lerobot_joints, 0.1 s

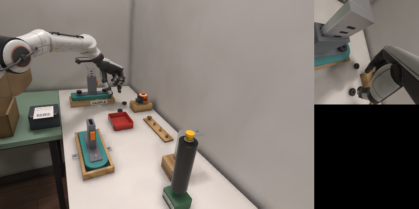R joints -33 59 37 -52 69 0, 815 351 113, 5 -41 -91, 96 28 -7, 30, tips 22 31 176, 21 103 178, 9 61 105, -14 57 94, -30 55 85. Torso joints 378. Base. Camera 252 -506 494, 68 62 -40, 70 -71 10
{"j1.pos": -32.9, "j2.pos": 59.2, "j3.pos": 36.9, "j4.pos": -52.4, "j5.pos": 69.5, "j6.pos": -0.2, "grip.pos": 22, "thumb_x.pos": 21.5, "thumb_y.pos": 31.1, "thumb_z.pos": 176.3, "index_x.pos": 21.3, "index_y.pos": 102.9, "index_z.pos": 178.2, "middle_x.pos": 8.7, "middle_y.pos": 61.4, "middle_z.pos": 105.3, "ring_x.pos": -14.3, "ring_y.pos": 57.0, "ring_z.pos": 93.9, "little_x.pos": -30.3, "little_y.pos": 55.2, "little_z.pos": 84.6, "t1.pos": 377.9, "forward.pos": 0.0, "left.pos": 0.0, "turn_left.pos": 0.0}

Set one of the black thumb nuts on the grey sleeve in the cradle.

{"j1.pos": -32.1, "j2.pos": 60.5, "j3.pos": 38.8, "j4.pos": -46.8, "j5.pos": 54.7, "j6.pos": -6.6, "grip.pos": 22, "thumb_x.pos": 21.2, "thumb_y.pos": 30.6, "thumb_z.pos": 176.3, "index_x.pos": 21.1, "index_y.pos": 102.2, "index_z.pos": 178.2, "middle_x.pos": 8.6, "middle_y.pos": 61.6, "middle_z.pos": 105.7, "ring_x.pos": -14.4, "ring_y.pos": 57.6, "ring_z.pos": 93.0, "little_x.pos": -29.9, "little_y.pos": 55.2, "little_z.pos": 84.8, "t1.pos": 377.9, "forward.pos": 0.0, "left.pos": -0.1, "turn_left.pos": 0.0}
